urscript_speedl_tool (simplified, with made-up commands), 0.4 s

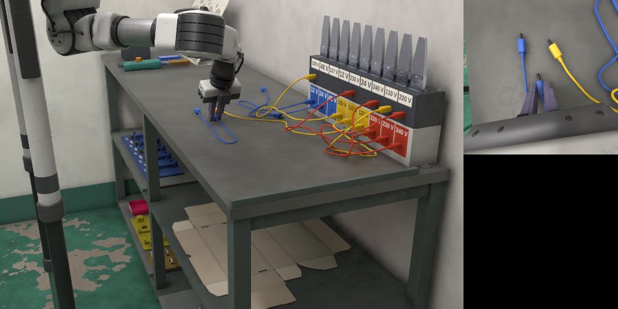R -55 474 1542, -17 90 39, 91 0 41, 13. Base. Camera 489, 0 36 93, 100 1 0

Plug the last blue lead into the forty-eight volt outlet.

speedl(in_tool([0.033, 0.000, -0.112, -0.07, 0.00, 0.14]), a=5)
rq_move(255)
set_base([0.000, 0.000, 0.000])
